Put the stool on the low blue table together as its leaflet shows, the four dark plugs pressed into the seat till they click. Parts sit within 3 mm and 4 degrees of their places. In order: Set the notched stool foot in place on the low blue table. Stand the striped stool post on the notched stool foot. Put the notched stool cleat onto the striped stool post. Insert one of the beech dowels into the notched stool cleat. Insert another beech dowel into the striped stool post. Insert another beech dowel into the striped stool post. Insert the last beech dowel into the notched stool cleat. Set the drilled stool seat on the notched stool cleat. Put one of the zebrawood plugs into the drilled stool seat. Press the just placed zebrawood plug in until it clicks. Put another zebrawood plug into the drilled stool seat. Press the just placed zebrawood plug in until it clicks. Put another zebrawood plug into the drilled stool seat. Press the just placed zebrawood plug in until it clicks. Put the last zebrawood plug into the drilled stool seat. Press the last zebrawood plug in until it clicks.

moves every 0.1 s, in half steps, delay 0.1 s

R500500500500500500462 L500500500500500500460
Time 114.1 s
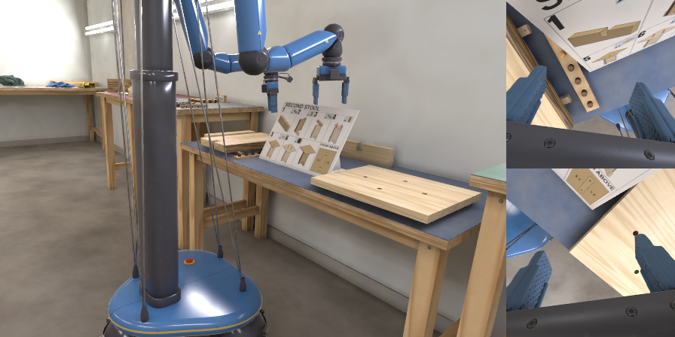C514 R567519583506600507600493507094e497484542 L521537672510599498508497400094e445481634

R505512488509498510500 L495492522503516497460
R514528470522496526500 L487482557508540494460
R522534461532494534500 L484476575511554493500
R526532459537492534500 L485476574512558495460
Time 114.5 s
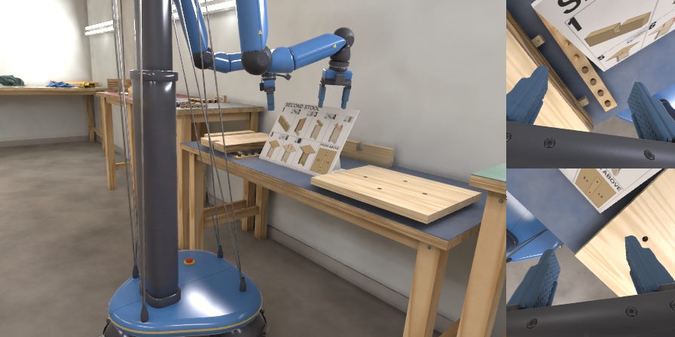C514 R570524578489597522599509510060e502483542 L518534682514599499482502402075e444480637

R525530458541492529500 L489478566512560495460
R524526455542492525500 L493480562513560497460
R523520454543494517500 L495482556513560497471
R521514455541500510500 L498482553513560497500
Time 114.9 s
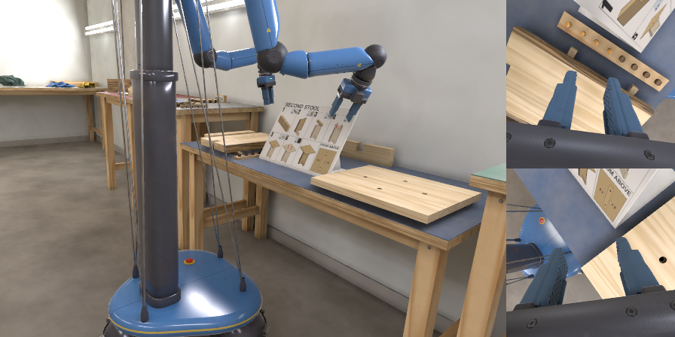C514 R576530568469581550595523521056e514481538 L516529696517599501440511421018e446479643

R517506454538508508500 L499482551513560497500
R514496452535516505500 L502482551513558497500
R509494464523514501500 L502484548514558499500
R503498484508506499500 L504484548514560499500
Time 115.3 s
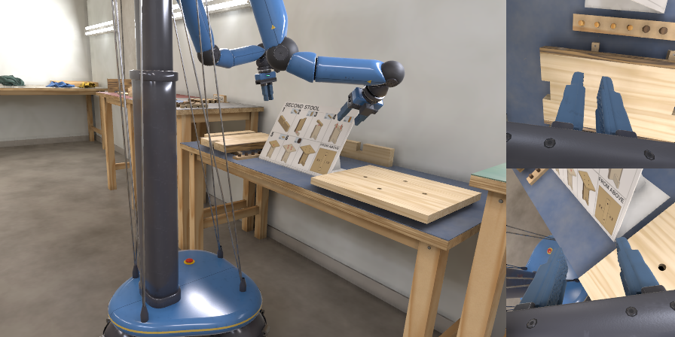C514 R579530559472564571596521519056e518480532 L517525707519598503412519456018e449476649

L506484546513560500500
L507484545514560502500
L507484545514558502500
L507482545514558502500
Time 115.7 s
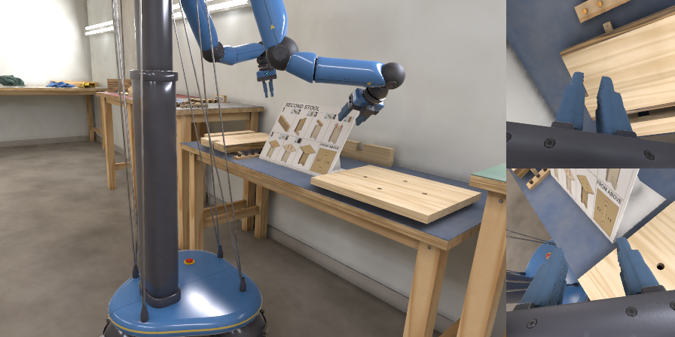C514 R579530559472564572596521518056e518480532 L518522718520598504402520502018e453472656

L508480543514560502500
L509480542514560502500
L508480543514558502500
L505480544515558504500
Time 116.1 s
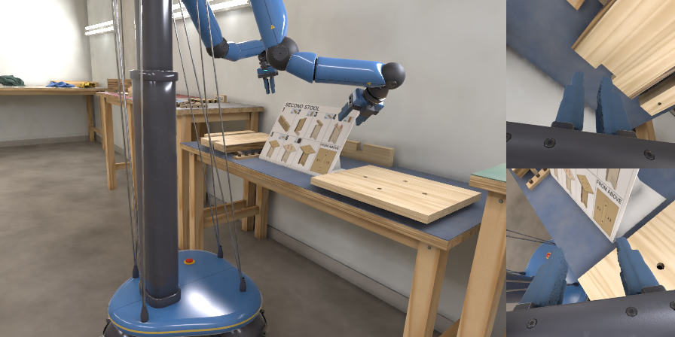C514 R579530558472564572596521518056e518480532 L520518727521598505413516547018e457467663

L504478545515560504500
L504478545515558504500
L503476547516558506500
L503474547516558506500
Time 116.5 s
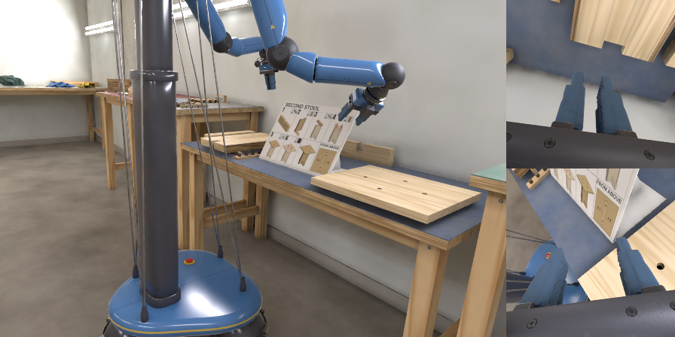C514 R579530559472564572596521518056e518480532 L521513737520598506443506582018e460460671

L500480534512542505500
L498492514506518502500
L499498502502504501500
hold
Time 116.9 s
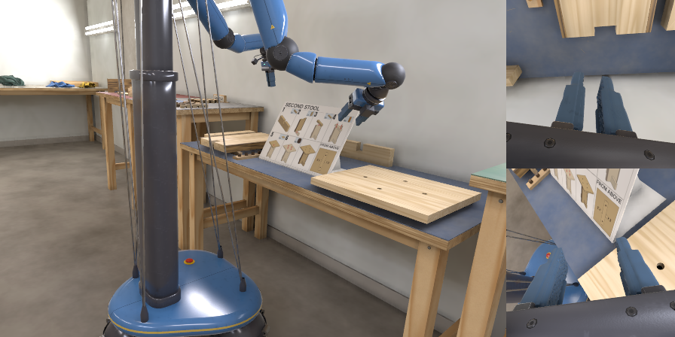C514 R579530559472564572596521518056e518480532 L521511742519598508460500592018e462457674

hold
L500500500
hold
B503496504
B509490509
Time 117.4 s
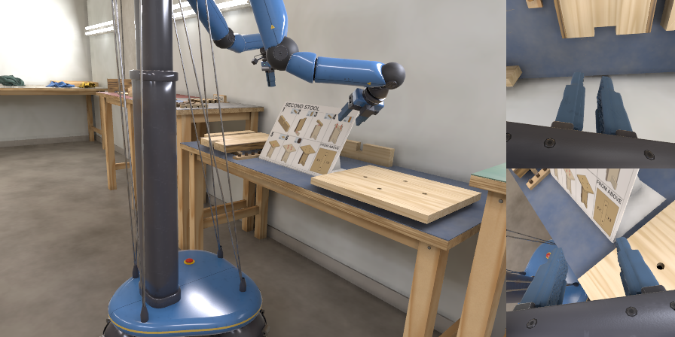C514 R579530559472564572596521518056e518480532 L521511742519598508460500592018e462457674

B515484515
B520479520
B525474525
B529470529
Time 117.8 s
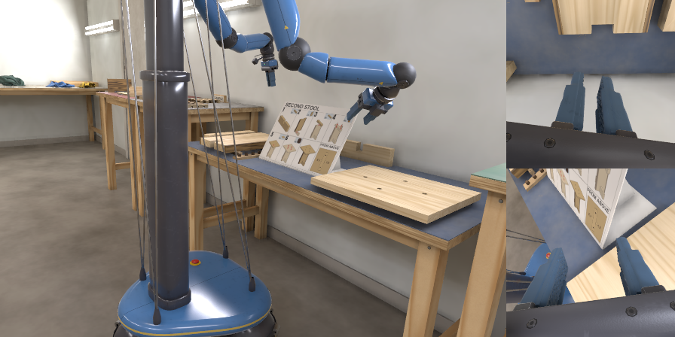C514 R592530566468564570595521524056e533480535 L522510745518598509454500589018e468457673

B531468531
B531467532
B532467533
B531468532
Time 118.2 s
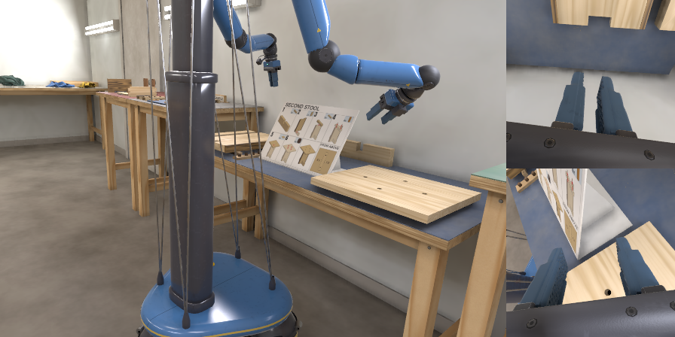C514 R612530579461564566592521534056e556480543 L525511750517598511445500584018e477457673

B529471529
B525474526
B521478522
B516482517
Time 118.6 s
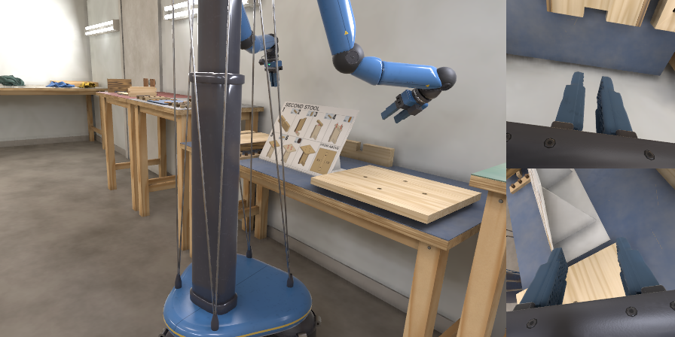C514 R628530591455564563589521541056e574480550 L527511755516598512439500579018e485457674

B511488511
hold
hold
hold
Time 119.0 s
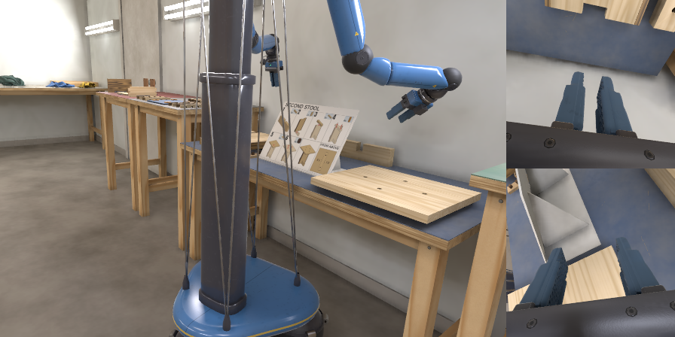C514 R631530594454564562588521543056e579480552 L527511756516598513437500578018e487457674

hold
hold
hold
hold
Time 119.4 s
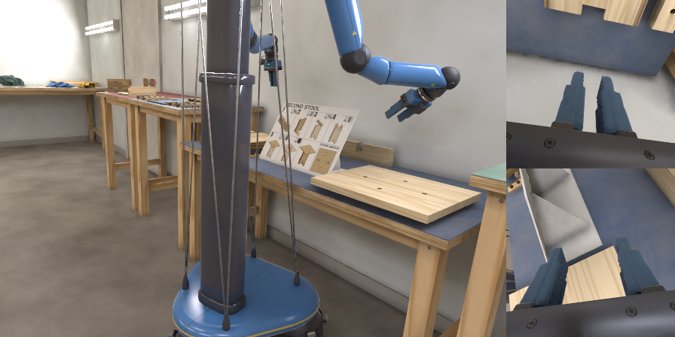C514 R630530594455564562588521543056e579480552 L526511756516598513437500578018e487457674

R500504500 L500504500
R497510500e500510500 L497510500e500510500
R497510500e500516500 L497510500e500516500
hold
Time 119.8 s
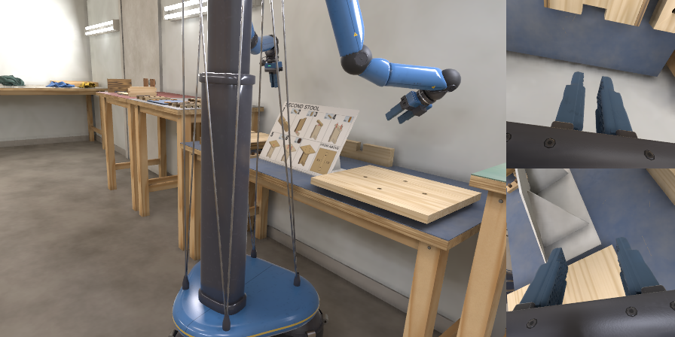C514 R630532594454564562588521543056e579481552 L526513755516598513437500578018e487459674

L500500500
hold
hold
hold
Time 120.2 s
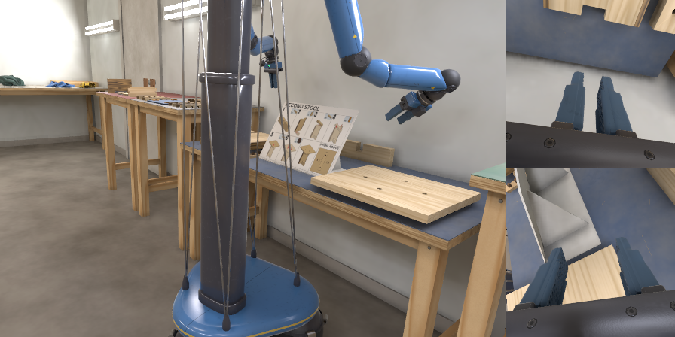C514 R631532594454564562588521543056e579482552 L526513756516598513437500578018e487459674

R471516501499498506467
R443530503501498512500
R435534504500498514500
R437534505500496514500
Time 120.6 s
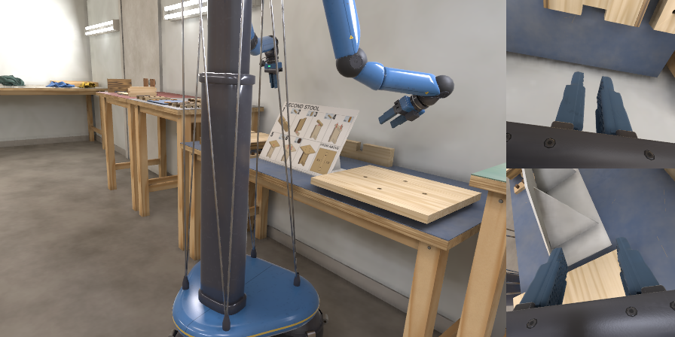C514 R621537594449561561586527544051e573483552 L526513756516598513437500578018e487459674

R436534503500494514500
R436534503501494516500
R436534503501494519500
R435534504501492519500
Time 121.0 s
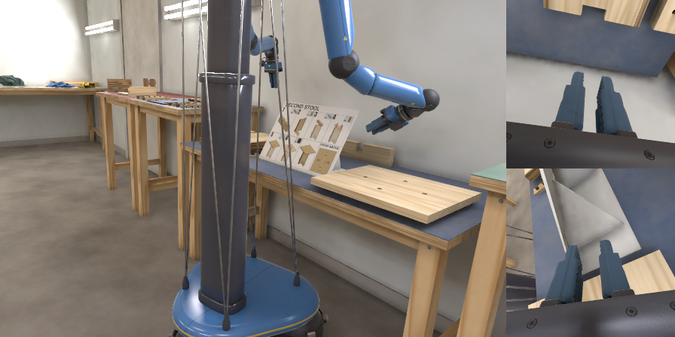C514 R607545595439553559579538548023e569484552 L526513756516598513437500578018e487459674

R436532503501490519500
R436532503502490520500
R441530507503492518500
R449526511501494512500
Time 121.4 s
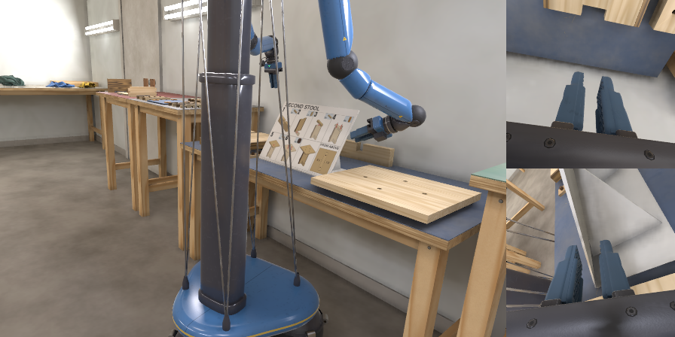C514 R592553596428542555569548554023e568484553 L526513756516598513437500578018e487459674

R458522517499498506500
R462520522
R464518525500500500500
R467516523
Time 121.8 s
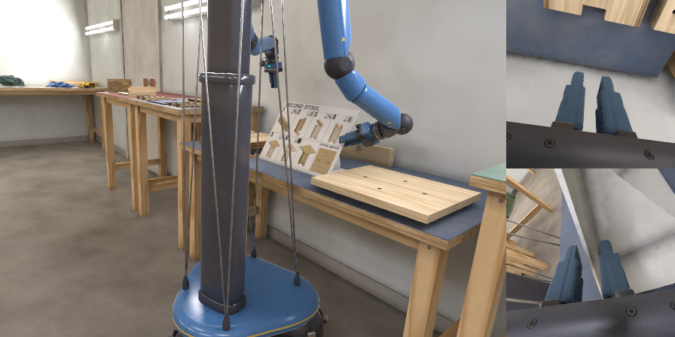C514 R583557601426540554567550555023e565485554 L526513756516598513437500578018e487459674

R480510514
hold
hold
R502500499500500500477
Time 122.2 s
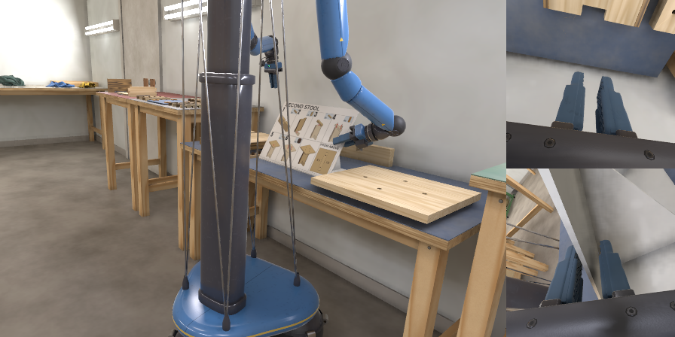C514 R581559603426540554567550554023e564485554 L526513756516598513437500578018e487459674

hold
hold
hold
hold
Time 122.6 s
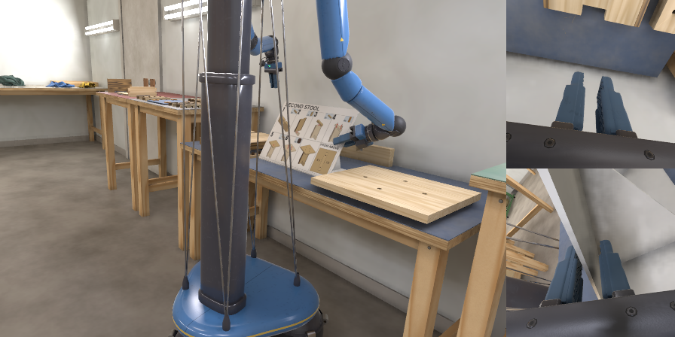C514 R581559603426540554567550554010e564485554 L526513756516598513437500578018e487459674

hold
hold
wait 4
R497498500
R495498496
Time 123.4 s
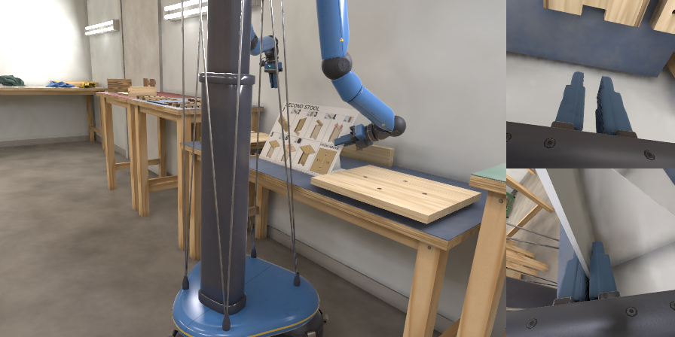C514 R581559603426540554567550554007e564485554 L526513756516598513437500578018e487459674

R494500495
R494500495
R491498494
R490498492
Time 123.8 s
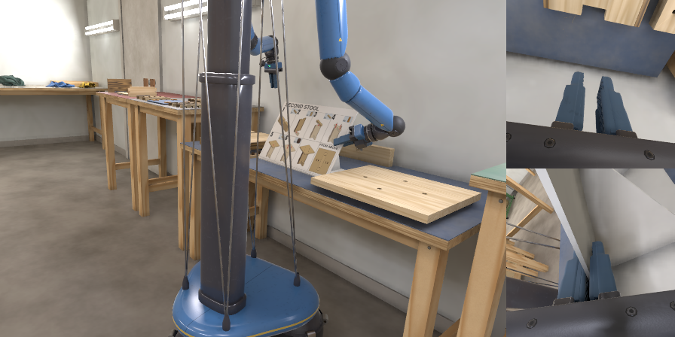C514 R580559602427540555568550554007e562485554 L526513756516598513437500578018e487459674

R490500492
R491500491
R491500491
R491498494
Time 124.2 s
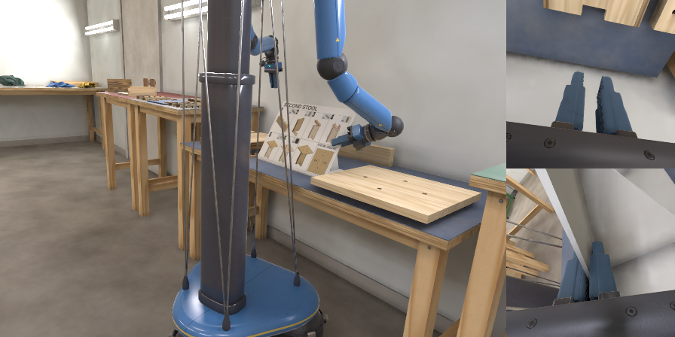C514 R578559600427540555568550554007e560486553 L526513756516598513437500578018e487459674

R491498494
R490500492
R489500491
R490498492
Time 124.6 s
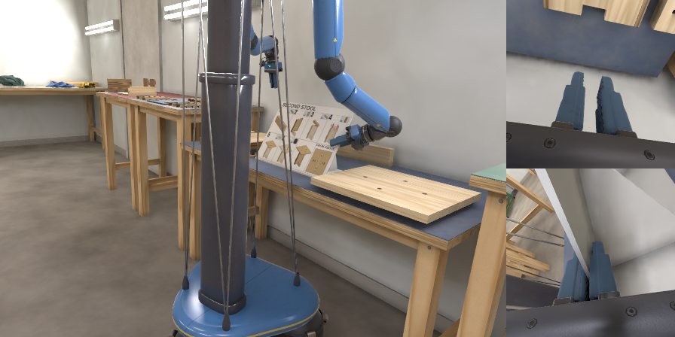C514 R576559598427540555568550554007e557486552 L526513756516598513437500578018e487459674

R493498493
R491498491
R490500492
R491500494
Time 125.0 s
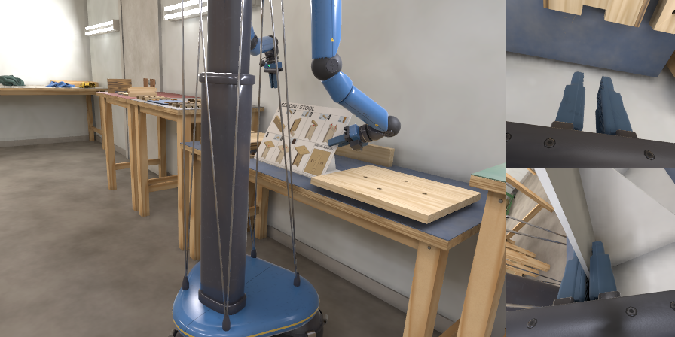C514 R574559597427540555568550554007e555486551 L526513756516598513437500578018e487459674

hold
hold
hold
R500498500500498500515 L501516494
R503498498 L501530492
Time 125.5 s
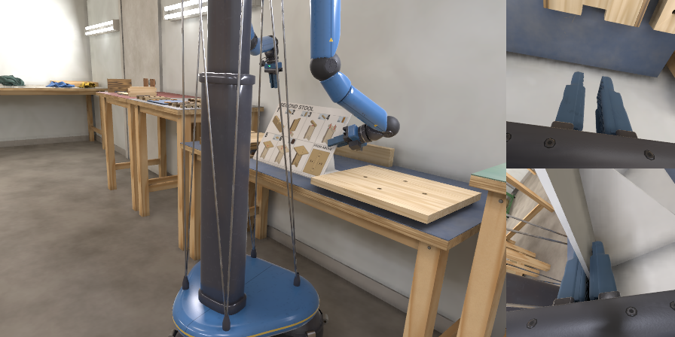C514 R573559597426540554568550554007e554486551 L526513756516598513437500578018e487460674

R515490487 L500522493
R533482477500500497495 L499506498
R549480473499500488486
R560482478498496480500
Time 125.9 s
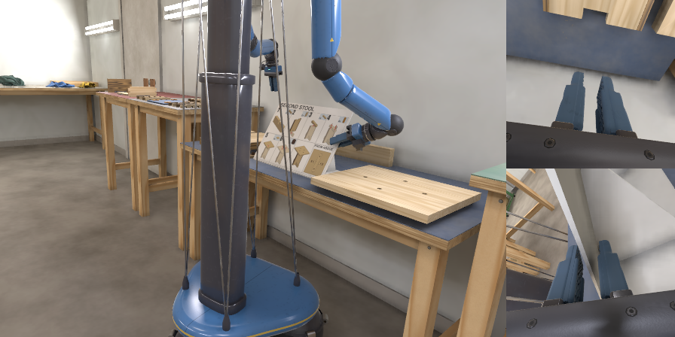C514 R578556593427542554569548554022e556486551 L526517754516598512437500578018e487460673

R566490500500478476500
R568496523504460471500
R569498539505454465500
R569498549505456462500
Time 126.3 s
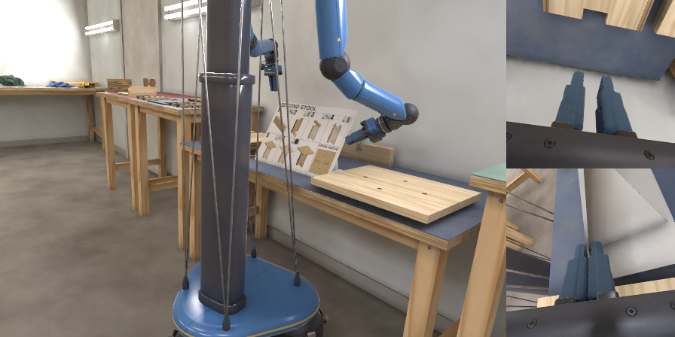C514 R593554595428557540565533569000e568484555 L526517754516598513437500578018e487460673

R563494558506458459500
R558490565508458460500
R553486573508458460500
R548484579510458461500
